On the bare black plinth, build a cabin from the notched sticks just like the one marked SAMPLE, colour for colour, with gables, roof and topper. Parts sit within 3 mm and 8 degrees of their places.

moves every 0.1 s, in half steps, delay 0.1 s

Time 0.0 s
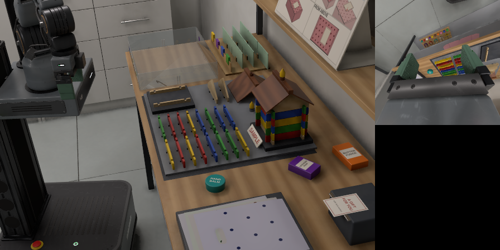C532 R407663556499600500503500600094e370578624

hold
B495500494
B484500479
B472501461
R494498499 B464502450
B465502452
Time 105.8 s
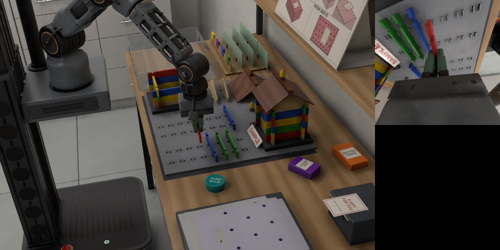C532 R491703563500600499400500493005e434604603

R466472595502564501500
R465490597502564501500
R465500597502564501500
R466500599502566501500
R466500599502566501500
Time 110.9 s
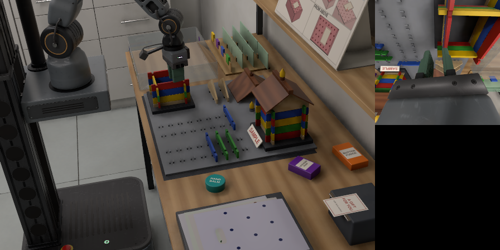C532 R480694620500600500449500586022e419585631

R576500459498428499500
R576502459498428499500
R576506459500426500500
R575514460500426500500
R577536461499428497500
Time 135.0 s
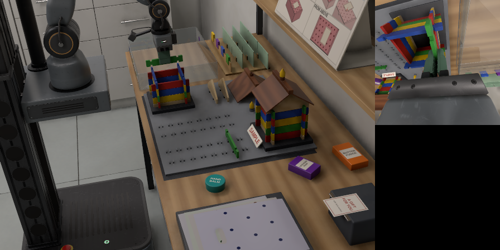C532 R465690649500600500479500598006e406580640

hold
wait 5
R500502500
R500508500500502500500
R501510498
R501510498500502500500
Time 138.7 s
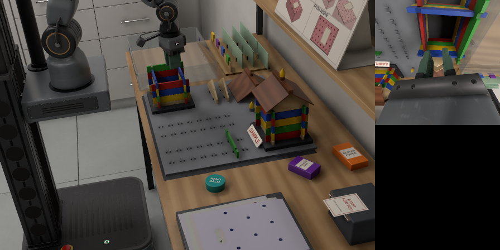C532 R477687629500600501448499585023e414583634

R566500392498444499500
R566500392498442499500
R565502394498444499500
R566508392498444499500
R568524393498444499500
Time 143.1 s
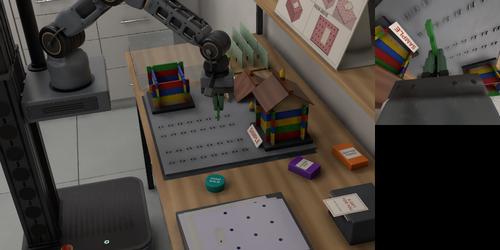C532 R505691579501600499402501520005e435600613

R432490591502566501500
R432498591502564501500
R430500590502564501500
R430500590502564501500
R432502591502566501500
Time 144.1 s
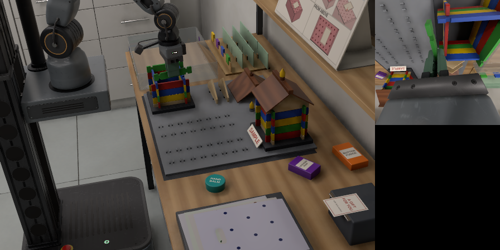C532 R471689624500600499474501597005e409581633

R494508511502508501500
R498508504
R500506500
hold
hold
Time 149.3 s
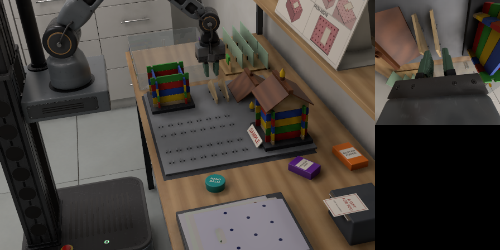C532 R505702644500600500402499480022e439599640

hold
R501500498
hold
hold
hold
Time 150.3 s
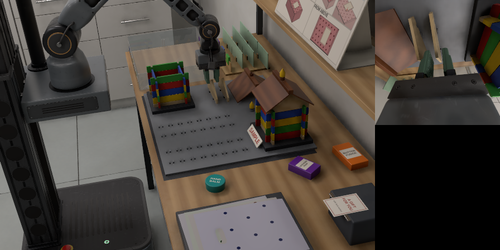C532 R505711643500600500402500480022e443603640

R500538500500500500478
R500524500
R500510500
hold
R500500500
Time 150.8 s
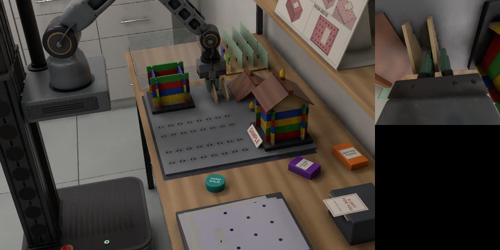C532 R505717643500600500402500480007e446606640

hold
hold
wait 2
R500494500
R500482500
R500458500
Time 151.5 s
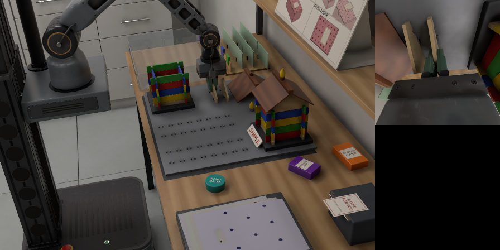C532 R505715643500600500402500480005e445605640

R498432499
R492410498
R480400496
R452398493
R423404487
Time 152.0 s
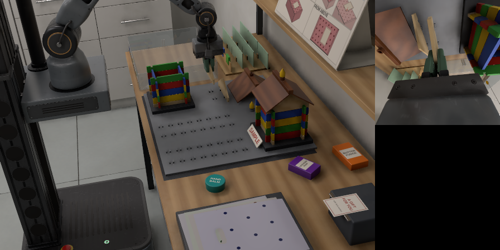C532 R500692642501600500402500480005e431592639

R397426482
R382452479
R379476477
R379492477
R390504481
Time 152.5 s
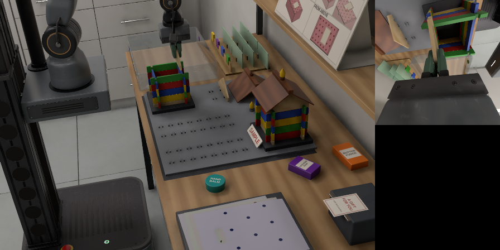C532 R470680637501600500402501480005e402579637

R407508483
R439514488
R467518494
R489514499
R496510500
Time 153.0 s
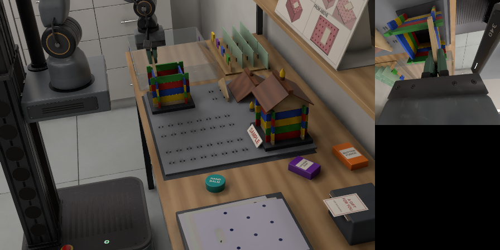C532 R456683635500600500402500480005e392577637

hold
hold
R503502499500502500500
hold
R500500500
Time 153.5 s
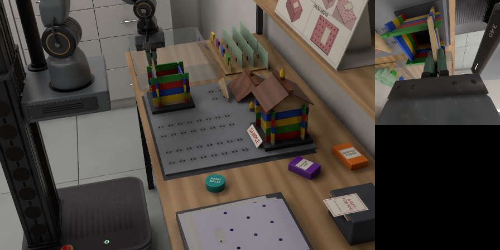C532 R456684635500600500402500481005e393577637

hold
hold
hold
hold
R500504500500498500500
R500508500
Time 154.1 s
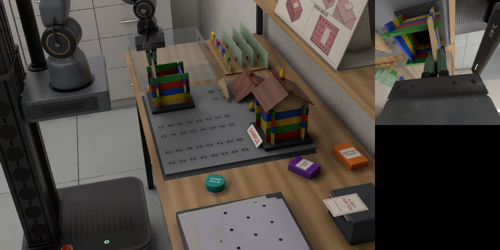C532 R456684635500600500402500480005e393577637

R500508500500498500500
R500508500
R500508500
R500508500
R500508500
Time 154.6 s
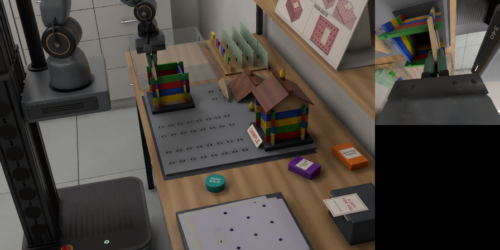C532 R456686635500600500402500479005e394577637

R500508500
R500508500
hold
hold
R501500498
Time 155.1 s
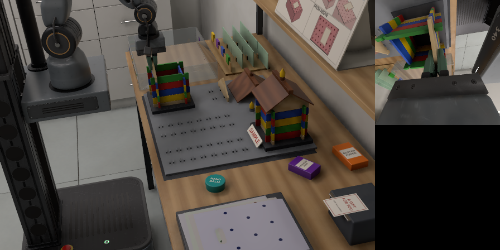C532 R456688635500600500402500479005e396578637

hold
R500500500
R500500500500500500517
hold
R500500500
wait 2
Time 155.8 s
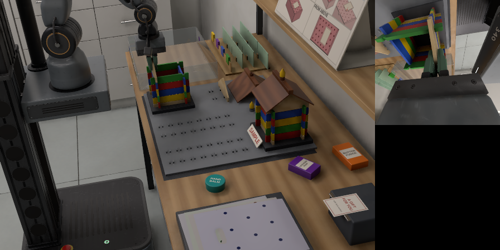C532 R456688635500600500402500479009e396578637

hold
hold
hold
R500492500
R500480500
R500456500
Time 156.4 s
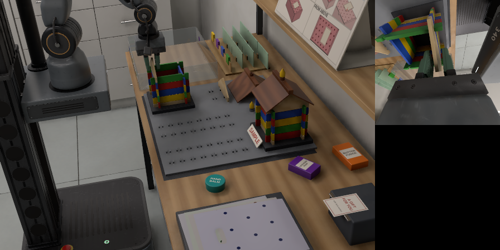C532 R456687635500600500402500479022e394577637

R502440501
R514440503
R535452507
R572484513
R603514518
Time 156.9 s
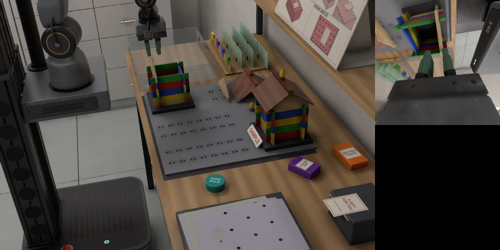C532 R461673636500600500402500479022e393577637

R626546523
R635568526
R637584527
R635588526
R623580524
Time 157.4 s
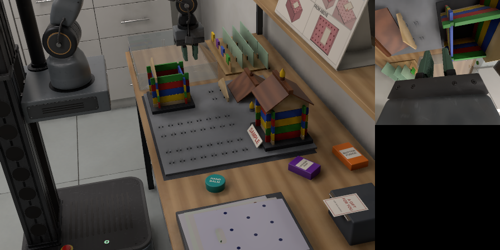C532 R495689642499600500402499479022e430592639

R604568521
R569546514
R537526508
R512512502
R504508500
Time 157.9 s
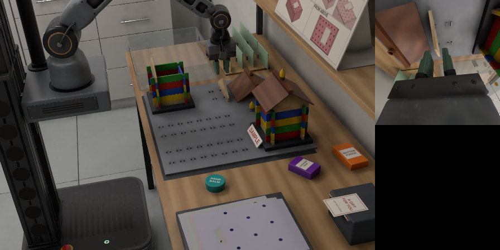C532 R515702646499600500402499479022e444605641

R501506498
R500504500
hold
hold
hold
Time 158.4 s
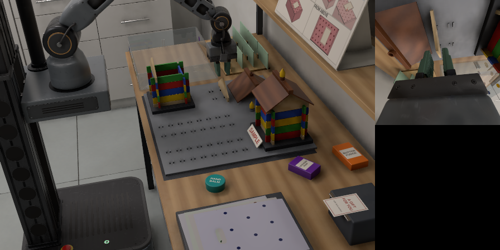C532 R515703646500600500402500479022e445605641

R500514500500502500500
R500528500
R501542498
R501548498
R500548500
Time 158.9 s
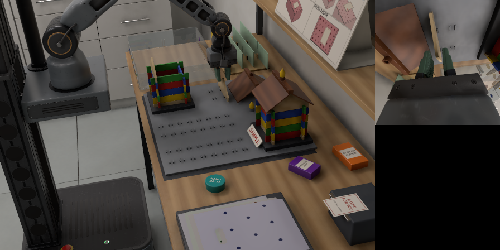C532 R515711645500600500402500480022e448609641

R500536500500500500478
R500522500
R500512500
hold
hold
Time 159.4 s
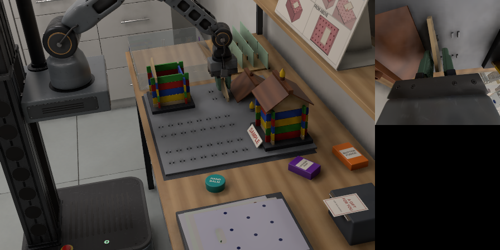C532 R515717645500600500402500480015e450612641

hold
hold
hold
hold
R498494499
R498482499
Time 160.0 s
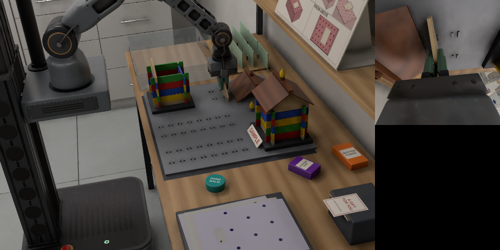C532 R515716645500600500402500480005e450612641

R496458498
R488432498
R463410494
R431400489
R401398482
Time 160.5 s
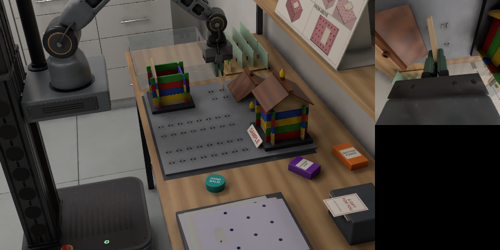C532 R507698644500600500402500480005e438598640

R381402480
R383428481
R397454482
R432486487
R465506493
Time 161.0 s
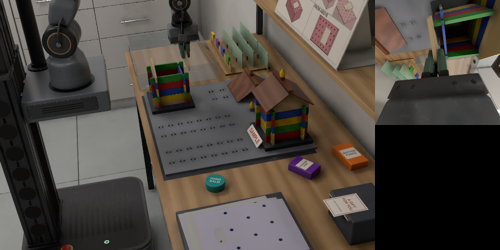C532 R480681640501600500402501480005e411582638

R488514498
R496510498
hold
R500502500
hold
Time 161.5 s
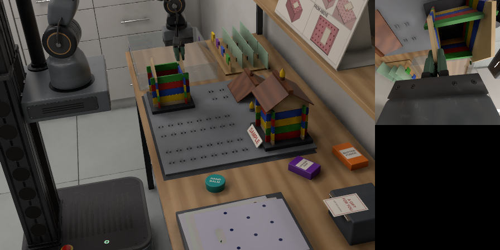C532 R479683640500600500402500480005e411582638

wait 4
R500502500500498500500
R501508503
R501510503
R502510501
R500510500
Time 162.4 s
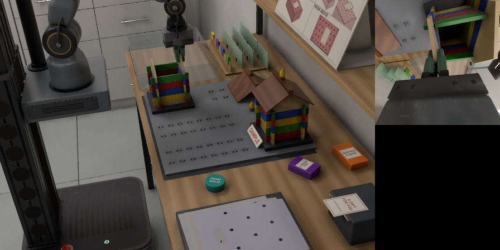C532 R479685640500600500402500479005e413582638

R500512500
R500510500
R500510500
R500508500
R500506500
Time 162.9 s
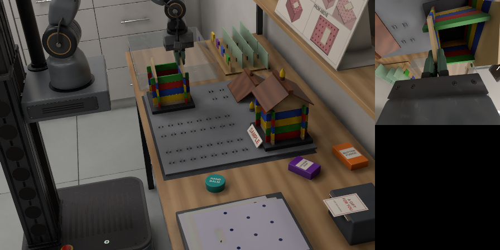C532 R479688640500600500402500479005e414583638

R500504500
hold
hold
R500502500500500500517
hold
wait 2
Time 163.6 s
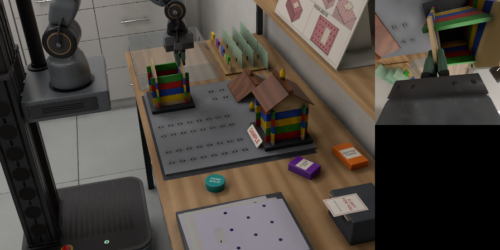C532 R479689640500600500402500479016e415583638

hold
hold
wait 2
R500490500500500500540
R501478498500500500540
R503458499500500500540
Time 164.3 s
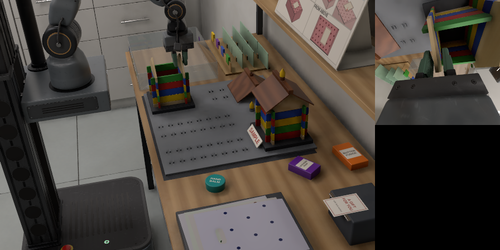C532 R479687640500600500402500479022e413582638

R509442500500500500540
R529444504500500500537
R555460507
R583482510
R600500512
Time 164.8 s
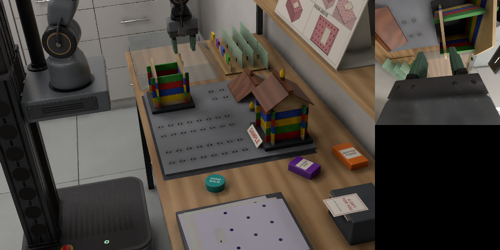C532 R488675641500600500402500479058e416583638

R609524512
R611546513
R611568513
R609580512
R600580512
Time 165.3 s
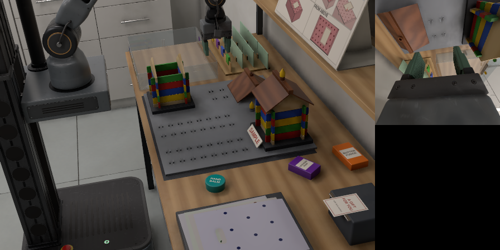C532 R517686644499600500402499479063e443603640

R583568510
R555546507
R528524503
R511512501
R504508500
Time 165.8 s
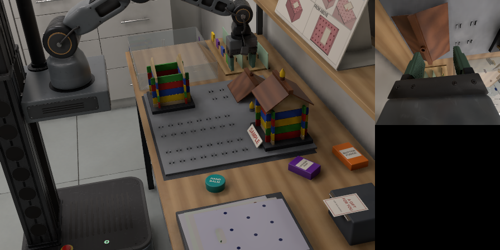C532 R532698645499600500402499479063e453618641

R502508501
hold
hold
hold
hold
R504506500
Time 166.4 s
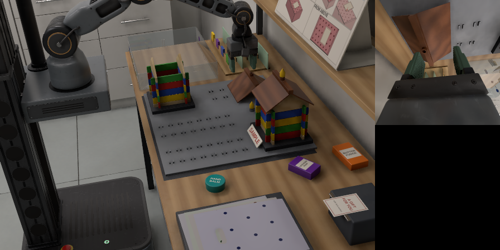C532 R533700645500600500402500479063e454619641

R512512502
R520522504
R527528505
R527532505
R523530503500502500468
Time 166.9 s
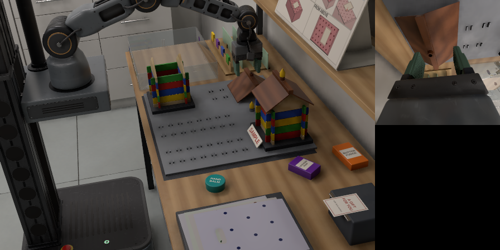C532 R538706646499600500402499479063e458628641

R517524502
R508520502501500498460
R502512501501500498460
R500506500500500500460
R501502498500500500460
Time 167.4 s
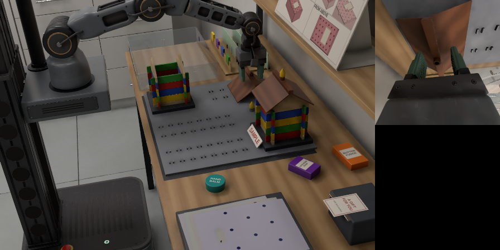C532 R540710647500600500402500480045e460634642

R500500500500500500460
R500498500500500500464
R500500500
hold
hold
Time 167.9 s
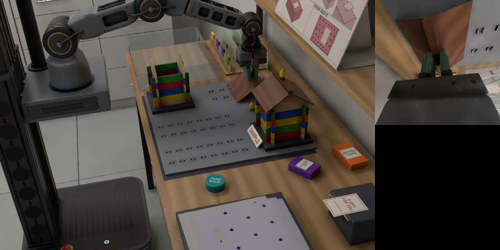C532 R540710647500600500402500480014e460634642

R500496500
R498492499
R492486498
R481484497
R471486494
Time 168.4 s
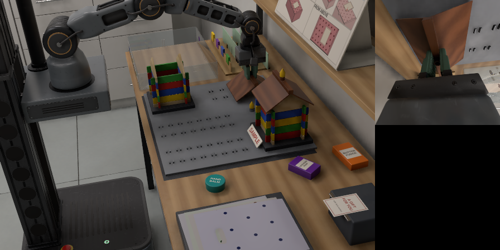C532 R538708646500600500402500480014e458630641

R468490492
R474490493
R484482496
R491458500
R491432500500502500500
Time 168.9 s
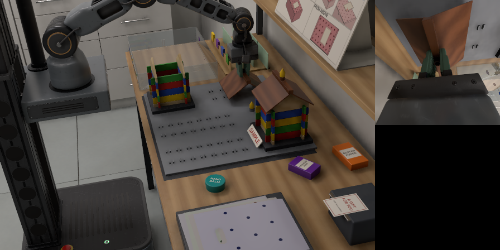C532 R533702645500600500402500480014e454620641

R479410498500514500500
R463398494500526500500
R438394490500542500500
R415392489501558503500
R403394487501568503500
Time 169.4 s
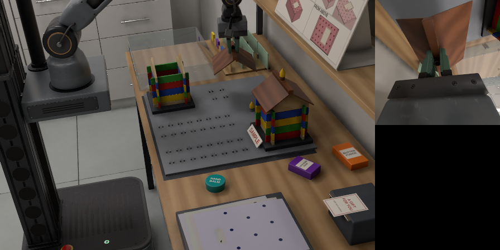C532 R520676644501600500401501510014e439599640

R399404485501570503500
R397426484501570503500
R397450486501570503500
R398476487499572502500
R399500485499572502500
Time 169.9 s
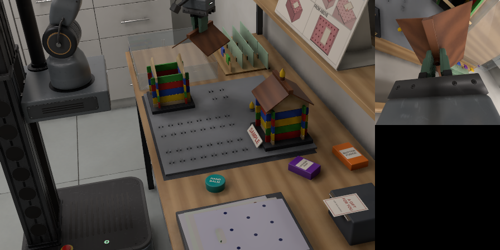C532 R492658640501600500427501569014e412582638

R401526486501570503500
R403548487502568501500
R418560488500558500500
R437558491499544502500
R464542495501526503500
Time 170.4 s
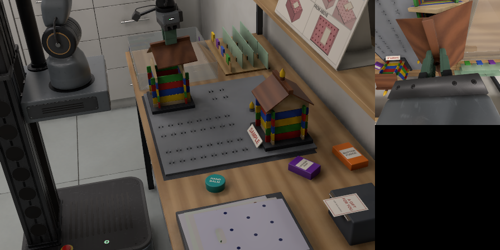C532 R470670638500600500475500597014e396578637

R483524498502512501500
R496512500500504500500
R498508499
R500506500
hold
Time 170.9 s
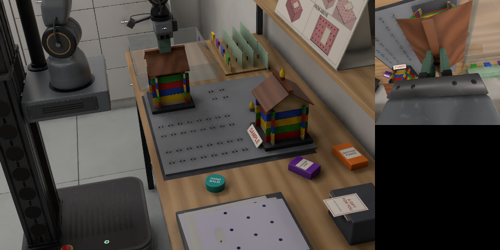C532 R467674637500600500480500598014e396578637

hold
R500500500
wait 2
R501502498
R503506499
R503508499
R502508501
R500508500
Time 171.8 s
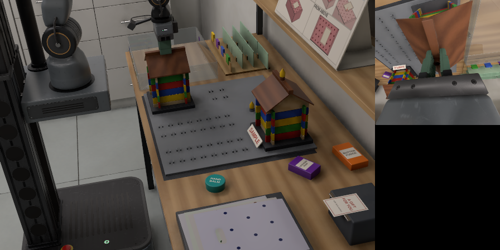C532 R468676637500600500480500598014e398578637

R500508500
R500508500
hold
R500502500
hold
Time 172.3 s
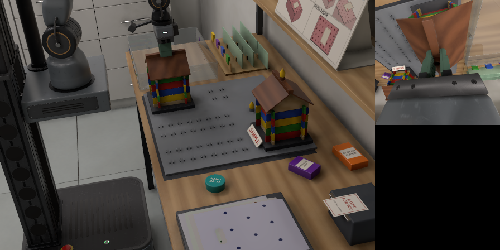C532 R468678637500600500480500598014e399578637

hold
R500502500500500500517
hold
hold
hold
hold
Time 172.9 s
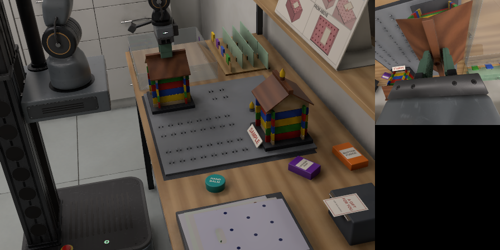C532 R468678637500600500480500598031e399578637

hold
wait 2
R500490500
R500478500
R505462498
R519456494
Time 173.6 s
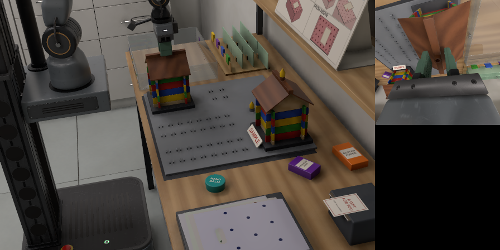C532 R468673637500600500480500598031e396578637

R544468485
R571486476
R594508468
R607528464
R613552462
